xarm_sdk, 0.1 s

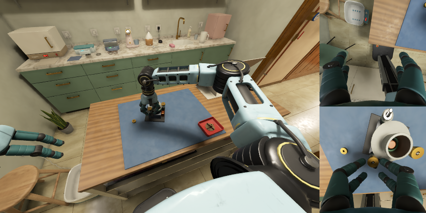R 507 -182 115, 1 0 -100, -25 -97 0, 29, tips 19 -23 131, 19 22 131, -19 21 130, -19 -21 131. L 352 213 296, 0 0 -100, 0 -100 0, 112, tips 19 66 131, 19 -66 131, -19 -66 131, -19 66 131. Base. Head -28 47. Camera 124 -38 578, 60 -33 -73, -47 -88 0
right.set_servo_cartesian([506.7, -181.9, 115.2, -179.9, -0.4, -14.3])
right.set_gripper_position(218)
right.move_thumb(18.6, -22.5, 130.9)
right.move_index(18.6, 22.3, 131.0)
right.move_middle(-18.6, 21.2, 130.4)
right.move_ring(-18.6, -21.3, 130.7)
left.set_servo_cartesian([352.2, 213.4, 295.6, 180.0, 0.1, 0.0])
left.set_gripper_position(850)
left.move_thumb(18.6, 66.1, 131.0)
left.move_index(18.6, -66.1, 131.1)
left.move_middle(-18.6, -66.1, 131.1)
left.move_ring(-18.6, 66.1, 131.0)
base.move(0.0, 0.0, 0.0)
head.move(-28.3, 46.5)

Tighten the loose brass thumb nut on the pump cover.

right.set_servo_cartesian([506.1, -184.8, 114.7, -179.9, -0.3, -6.8])
right.set_gripper_position(217)
right.move_thumb(18.6, -21.8, 130.8)
right.move_index(18.6, 22.6, 131.0)
right.move_middle(-18.6, 21.9, 130.6)
right.move_ring(-18.6, -22.3, 130.9)
left.set_servo_cartesian([352.2, 213.2, 295.6, 180.0, 0.1, 0.0])
base.move(0.0, -0.1, 0.0)
head.move(-28.2, 46.5)
